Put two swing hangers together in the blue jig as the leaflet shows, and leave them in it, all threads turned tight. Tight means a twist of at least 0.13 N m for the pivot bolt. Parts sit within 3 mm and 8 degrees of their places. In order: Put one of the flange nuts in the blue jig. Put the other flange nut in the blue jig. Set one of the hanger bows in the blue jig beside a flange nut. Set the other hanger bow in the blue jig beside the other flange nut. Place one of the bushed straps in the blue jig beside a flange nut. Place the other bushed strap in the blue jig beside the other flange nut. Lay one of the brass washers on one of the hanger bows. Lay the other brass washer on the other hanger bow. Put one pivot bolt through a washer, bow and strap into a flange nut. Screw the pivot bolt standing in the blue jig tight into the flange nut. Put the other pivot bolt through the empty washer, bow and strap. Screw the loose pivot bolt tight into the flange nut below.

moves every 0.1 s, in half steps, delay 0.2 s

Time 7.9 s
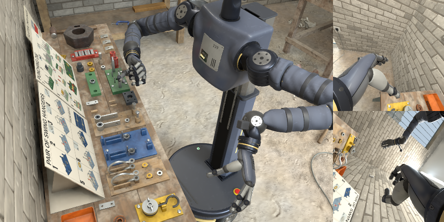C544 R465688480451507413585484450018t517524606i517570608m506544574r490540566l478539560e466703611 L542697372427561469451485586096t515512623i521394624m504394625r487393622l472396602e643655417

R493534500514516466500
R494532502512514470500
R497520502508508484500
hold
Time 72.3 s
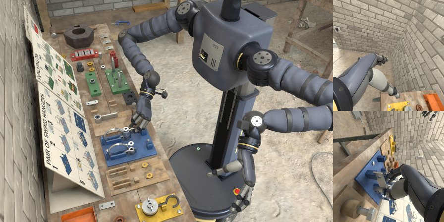C544 R469743478437571469538494408019t515530624i524564625m506564625r490542564l478540558e456702587 L542697372427561469451484586096t515512623i521394624m504394625r487393622l472396602e643656417

R429482552505504496500l500500501
R421496555506504498500r500499501e500444566
R423504554504504499500l500499501
R433516547503504498500
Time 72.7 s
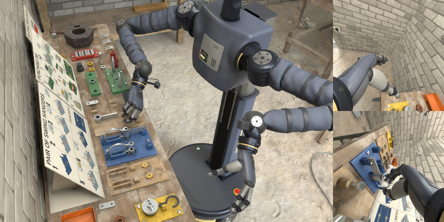C544 R459736486437573472537496407019t515530624i523564625m506564625r490541565l479540559e454692597 L542697372427561469451484586096t515512623i521394624m504394625r487393622l472396602e643656417

R442528539503502498500
R453534534504502499500
R462536529
R470532520502502499500
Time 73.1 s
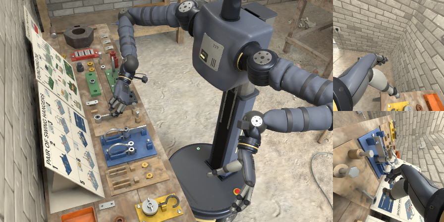C544 R444739497438574475535498406019t515530624i523564625m506564625r490540566l478539560e456684608 L542697373427561469451485586096t515512623i521394624m504394625r487393622l472396602e643656417

R475526517
R483520513502500499500
R487514510
R494506505
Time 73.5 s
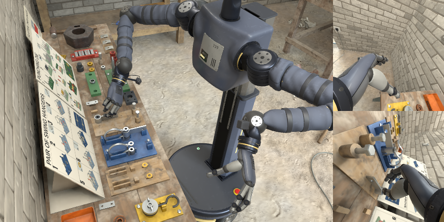C544 R437745502438575477534499406019t515530624i523564625m506564625r490540566l478539560e457684611 L542697373427561469451485586096t515512623i521394624m504394625r487393622l472396602e643656417

hold
hold
hold
hold
R499510498501502502500
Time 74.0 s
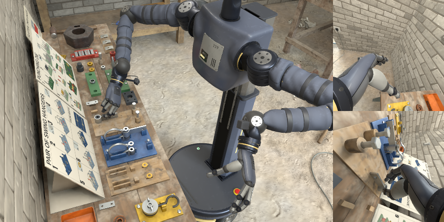C544 R435747503438575477534499406019t515530624i523564625m506564625r490540566l478539560e457684612 L542697372427561469451485586096t515512623i521394624m504394625r487393622l472396602e643656417

R498518497
R499520498
R500520500
R500518500
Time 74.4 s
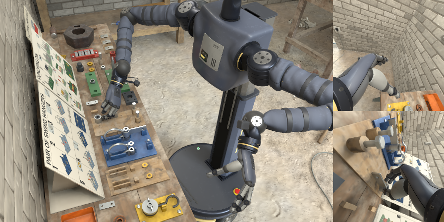C544 R435750503438575478533500406019t515530624i523564625m506564625r490540566l478539560e457685611 L542697372427561469451485586096t515512623i521394624m504394625r487393622l472396602e643656417

R500512500
R500506500
hold
hold
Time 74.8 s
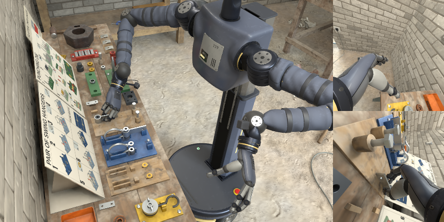C544 R435753503438575478533500406019t515530624i523564625m506564625r490540566l478539560e458688610 L542697373427561469451485586096t515512623i521394624m504394625r487393622l472396602e643656417

hold
Rt500505500i500495500m500495500
hold
Ri500495500m500495500
Rt500504500i500495500m500495500
Rt500504500i500495500m500495500
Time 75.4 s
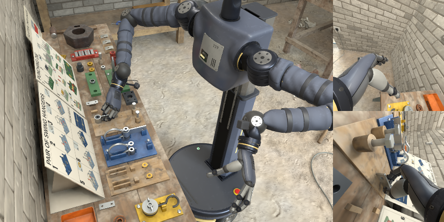C544 R435753503438575478533500406011t515534624i523559625m506559625r490540566l478539560e458688610 L542697372427561469451485586096t515512623i521394624m504394625r487393622l472396602e643656417

Rt500504500i500494500m500495500
Rt499504500i500494500m500495500
Rt500503499i500498499m500498499
Rt501511496i498495497m499495497r500500498l501501498
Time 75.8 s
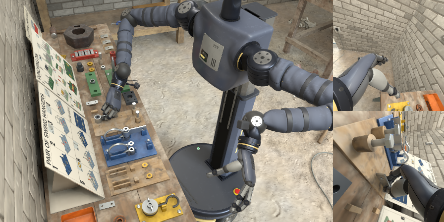C544 R435753503438575478533500406003t515537625i524554626m507555626r490540566l478539560e458688610 L542697372427561469451484586096t515512623i521394624m504394625r487393622l472396602e643656417

Rt502519492i497492495m499493495r500500497
R500490500t502520492i498492495m499492496r500500497l501500497
R500470500t502520492i498489495m499491495r500500497l501500497
R500448500r500500497
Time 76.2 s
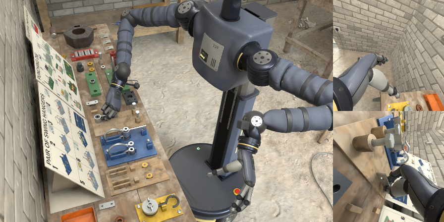C544 R435753503438575478533500406000t515539624i523554626m506554625r490540564l479540558e458688610 L542697372427561469451485586096t515512623i521394624m504394625r487393622l472396602e643656417

R500432500t502518493r500500497l500500498
R510420493r500500497l500500498
R524414482e488464494
R545432463t502519493r500501497l500501498e481480472
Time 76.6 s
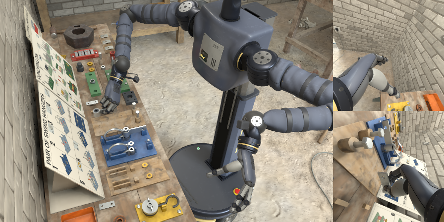C544 R435741503438575478533500406000t515539624i524554625m505554625r490540560l479539555e457683612 L542697372427561469451485586096t515512623i521394624m504394625r487393622l472396602e643656417

R569466445
R582490432
R586500429r500501499l500501499
R586498429
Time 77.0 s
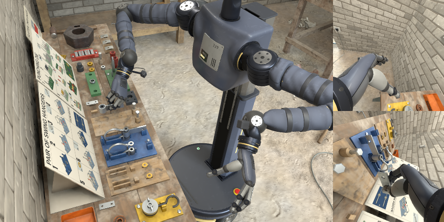C544 R446730494438575478533500406000t515539624i524554625m505554625r490541557l479540552e453679606 L542696373427561469451485586096t515512623i521394624m504394625r487393622l472396602e643656417

R586498431e490538395
R587498433r499501499l500501499e496534390
R586500431e505532385
R583502434
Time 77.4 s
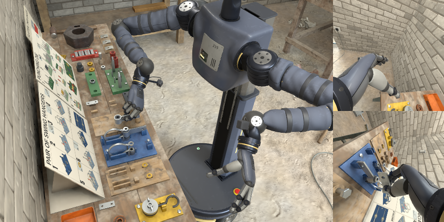C544 R464730478438575478533500406000t515539624i524554625m505554625r490541557l478541552e449688585 L542697373427561469451485586096t515512623i521394624m504394625r487393622l472396602e643656417

R575502440
R560516454
R541536468
R523548485
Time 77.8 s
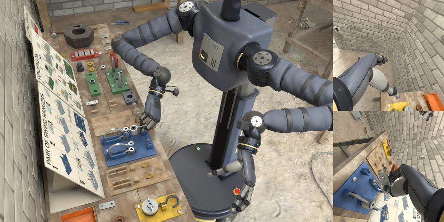C544 R481731464438575478533500406000t515539624i524554625m505554625r490542556l478542551e452695562 L542697372427561469451484586096t515512623i521394624m504394625r487393622l472396602e643656417

R509548495
R500540500
R498530501e504508505
R501518502
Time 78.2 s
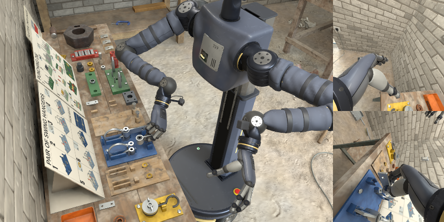C544 R485741461438575478533500406000t515539624i524554625m505554625r490542556l478542551e456702556 L542697372427561469451485586096t515512623i521394624m504394625r487393622l472396602e643656417

hold
hold
hold
hold
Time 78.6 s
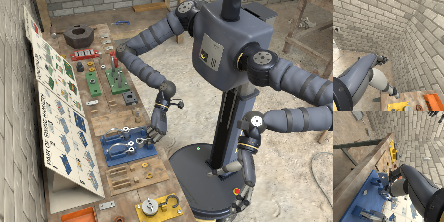C544 R485744461438575478533500406000t515539624i524554625m505554625r490542556l478542551e457704557 L542697372427561469451484586096t515512623i521394624m504394625r487393622l472396602e643656417

hold
R494506499498494504500
R490512500495490506500
R491512502494490505500
R494508502495492504500
R497504502497494502500
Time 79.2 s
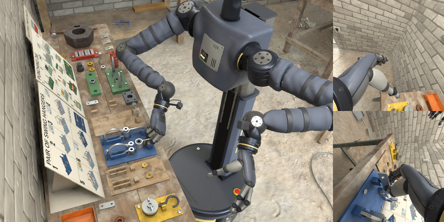C544 R484745461437573475537500407000t515539624i524554625m505554625r490542556l478542551e456704559 L542697372427561469451484586096t515512623i521394624m504394625r487393622l472396602e643656417

R498502501
R493502498
R485502494
R480500493
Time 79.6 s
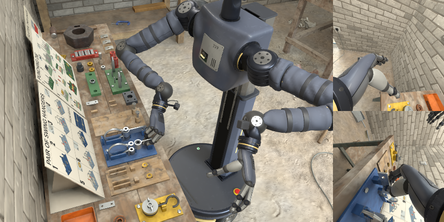C544 R483746461437571470541498409000t515539624i524554625m505554625r490542556l478542551e456704562 L542697372427561469451484586096t515512623i521394624m504394625r487393622l472396602e643656417

R480498493
R482498493t501519492i497487495m500491496r500501500
R482498493
R486498495
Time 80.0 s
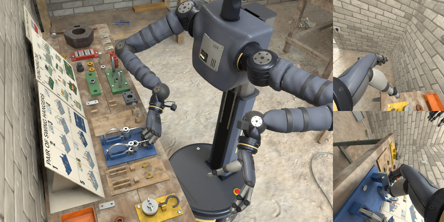C544 R479747460437571470541498409000t515539624i524554625m505554625r490542556l478542551e455703562 L542697372427561469451485586096t515512623i521394624m504394625r487393622l472396602e643656417

R490498497
hold
hold
R500500500
